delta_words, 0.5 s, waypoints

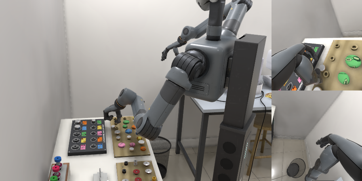R 243 511 1815, 0 100 0, -84 0 54, 96, tips 17 -13 122, 29 106 123, 6 107 125, -18 107 121. L -120 776 1433, 0 100 0, 88 1 -48, 15, tips 17 -25 108, 26 -68 109, 6 -44 75, -13 -40 67. Base. Camera 818, 1 37 93, 100 -2 0

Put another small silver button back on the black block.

R right 0 L down 25 tipaway 0 open 1t500499500i500501500m500500501r500500501 B500500500
